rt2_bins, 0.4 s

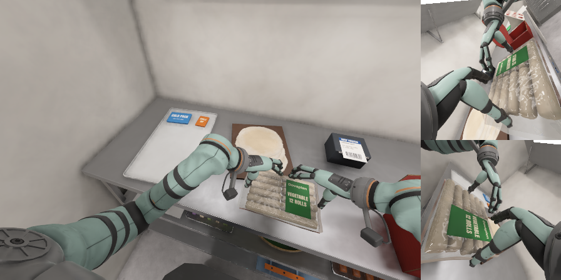R 410 -132 1015, 18 24 -95, 54 79 30, 81, tips 13 -11 103, 18 89 104, 3 90 106. L 410 -20 1014, 17 -24 -95, -52 80 -30, 81, tips 13 12 103, 18 -89 104, 3 -90 105. Base. Head 19 41. Camera 106 27 1441, 67 24 -70, 32 -95 -2

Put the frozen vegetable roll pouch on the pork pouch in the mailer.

0 128 128 128 128 128 128 25 128 128 128 128 128 128 128 128 128 128 128 128 128 128 128 22 128 128 128 128 128 128 128 128 128 128 114 128 128 128
